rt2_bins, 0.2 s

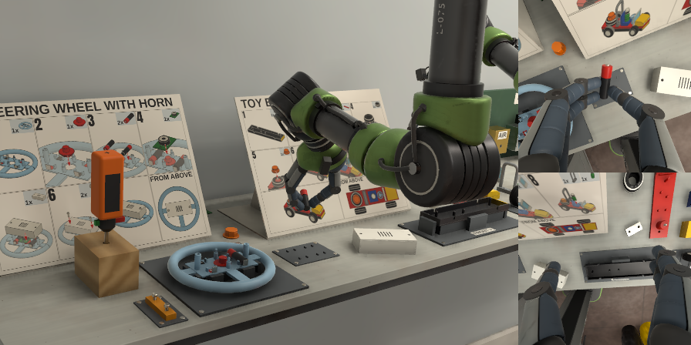R 618 -139 193, 14 5 -99, 30 -95 0, 126, tips 0 -75 146, 12 74 147, -12 74 147. L 456 216 105, 41 0 -91, -16 -99 -7, 9, tips 0 13 145, 12 -13 146, -12 -13 146. Base. Camera -691 721 524, 90 -32 -28, -31 -95 7

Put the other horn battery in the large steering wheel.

0 128 128 128 128 128 128 0 128 128 128 128 128 128 128 128 128 128 133 129 140 109 109 255 128 128 128 128 128 128 128 128 128 128 128 128
